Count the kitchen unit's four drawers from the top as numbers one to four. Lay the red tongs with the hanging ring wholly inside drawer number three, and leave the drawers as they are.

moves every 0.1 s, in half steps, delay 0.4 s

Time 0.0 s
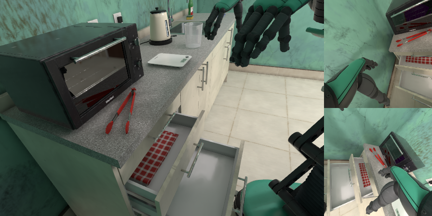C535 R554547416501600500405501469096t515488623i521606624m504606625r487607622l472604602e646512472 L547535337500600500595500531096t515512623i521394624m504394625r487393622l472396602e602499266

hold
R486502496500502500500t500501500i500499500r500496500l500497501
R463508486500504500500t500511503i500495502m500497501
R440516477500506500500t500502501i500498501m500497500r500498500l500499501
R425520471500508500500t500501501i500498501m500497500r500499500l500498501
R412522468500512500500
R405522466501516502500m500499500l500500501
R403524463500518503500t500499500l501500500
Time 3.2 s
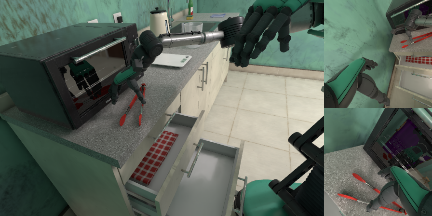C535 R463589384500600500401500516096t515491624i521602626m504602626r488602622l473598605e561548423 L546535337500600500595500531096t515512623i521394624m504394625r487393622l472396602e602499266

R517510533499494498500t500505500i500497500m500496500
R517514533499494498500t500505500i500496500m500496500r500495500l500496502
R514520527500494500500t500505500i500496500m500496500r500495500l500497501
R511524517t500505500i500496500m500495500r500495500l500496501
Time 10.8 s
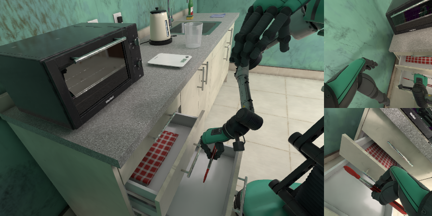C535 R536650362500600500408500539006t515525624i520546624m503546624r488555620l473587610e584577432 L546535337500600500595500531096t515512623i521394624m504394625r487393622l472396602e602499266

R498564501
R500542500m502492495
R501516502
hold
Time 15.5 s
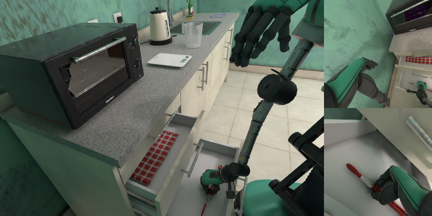C535 R537708362499600500408499539007t516525624i521548625m504546624r488555620l472588610e595591389 L546535337500600500595500531096t515512623i521394624m504394625r487393622l472396602e602499266

Rt499490500i500522499m500526501r500514501l500512494
Rt498485499i499525497m501529499r500519501
Rt499481499i499530495m501527497r500514501l499509496
Rt499486499i500519497m500513499r500513500
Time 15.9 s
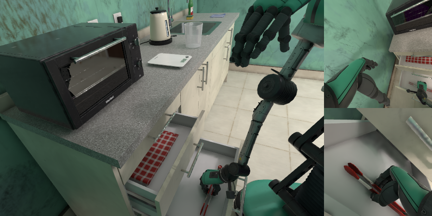C535 R537708362500600500408500539018t516519624i521554625m504551625r488559620l472592608e595591389 L547535337500600500595500531096t515512623i521394624m504394625r487393622l472396602e602499266

R500498500t500498500i501504501m499503501
R500486500t500506501i501493503l500501499
R500468500t500508501i500492503
R502448499t500507501m500499501
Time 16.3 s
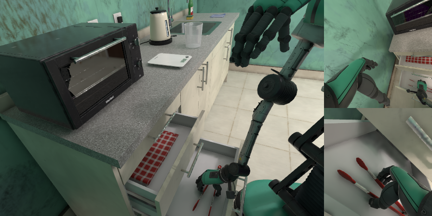C535 R537708362499600500408500539073t515499624i520589622m505586623r488580622l472602603e595591389 L547535337500600500595500531096t515512623i521394624m504394625r487393622l472396602e602499266

R505432496t500506500
R512416493
R521402488l500500501e485478579
R524396485t500501500l500499501e486476568
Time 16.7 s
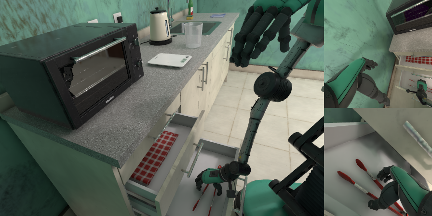C535 R537704362499600500408499539069t515502624i521587624m504586625r488586621l472604602e594592397 L546535337500600500595500531096t515512623i521394624m504394625r487393622l472396602e602499266

R526396484l500498502e489478556
R521400488l501497502e490478544
R509404492l501496502e488476536
R502418496l500497502e489478527
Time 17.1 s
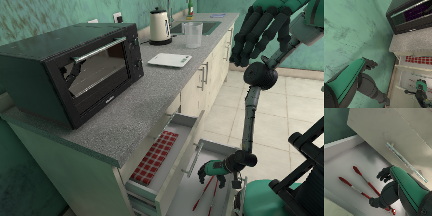C535 R541684360499600500408499539062t515508624i521585625m504586626r488586621l472604602e590587419 L546535337500600500595500531096t515512623i521394624m504394625r487393622l472396602e602499266

R500434497l500497502e491484520
R500460500l500497502e493490511
R500486500l500497502
Rl500497502
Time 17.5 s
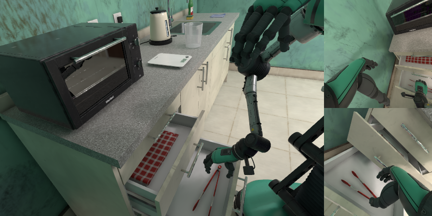C535 R544662359499600500408499539062t515508624i521585625m504586626r488586621l472600605e588583428 L547535337500600500595500531096t515512623i521394624m504394625r487393622l472396602e602499266

Rl500497501
Rl500496501
Rl500497501
Rl500499500
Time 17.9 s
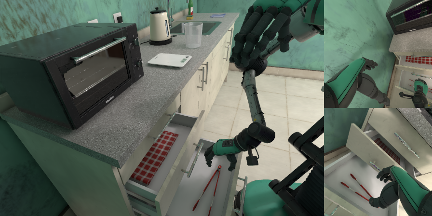C535 R544655359500600500408500539062t515508624i521585625m504586626r488586621l472596607e587581429 L546535337500600500595500531096t515512623i521394624m504394625r487393622l472396602e602499266

Rl500499500
Rl499501500
Rl499501500
hold
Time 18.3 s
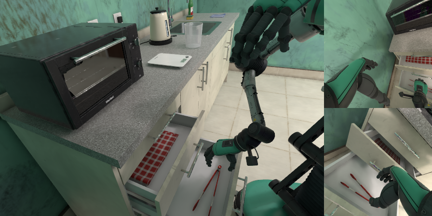C535 R544655359500600500408500539062t515508624i521585625m504586626r488586621l473589609e587581429 L546535337500600500595500531096t515512623i521394624m504394625r487393622l472396602e602499266

Rl500501499
hold
hold
Rl500501500
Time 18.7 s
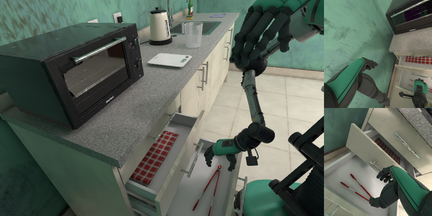C535 R544655359500600500408500539062t515508624i521585625m504586626r488586621l473587610e587581429 L546535337500600500595500531096t515512623i521394624m504394625r487393622l472396602e602499266

Rl500501500
hold
Rl499502499
hold
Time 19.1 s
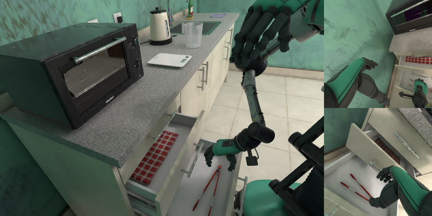C535 R544655359500600500408500539062t515508624i521585625m504586626r488586621l473585610e587581429 L546535337500600500595500531096t515512623i521394624m504394625r487393622l472396602e602499266

hold
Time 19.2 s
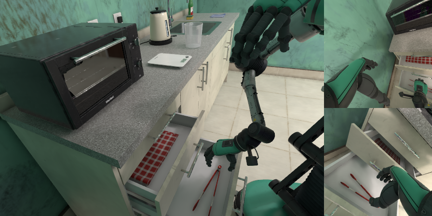C535 R544655359500600500408500539062t515508624i521585625m504586626r488586621l473585610e587581429 L546535337500600500595500531096t515512623i521394624m504394625r487393622l472396602e602499266

Rl500501499
Rl500501499
hold
Rl500501499
Rl499506498
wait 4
Rl499504499
hold
hold
Rl499501499
Rl499501499
done
